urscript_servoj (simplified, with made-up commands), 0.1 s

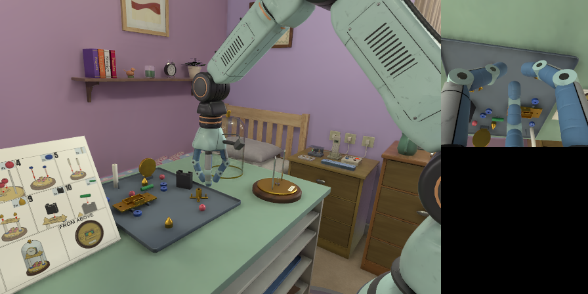R joints 0 29 98 0 49 -72, 513 -3 1006, 0 0 -100, 32 95 0, 22, tips 0 -19 146, 16 9 146, -16 9 146. Torso joints 317. Base. Camera 11 486 1298, 66 -70 -27, -72 -69 3
servoj([0.0042, 0.5042, 1.7098, -0.0047, 0.8527, -1.2487])
rq_move(216)
set_thumb([0.000, -0.019, 0.146])
set_index([0.016, 0.009, 0.146])
set_middle([-0.016, 0.009, 0.146])
set_torso([0.317])
set_base([0.000, 0.000, 0.0000])

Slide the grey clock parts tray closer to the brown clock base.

servoj([0.0073, 0.5482, 1.6914, -0.0011, 0.8150, -1.2280])
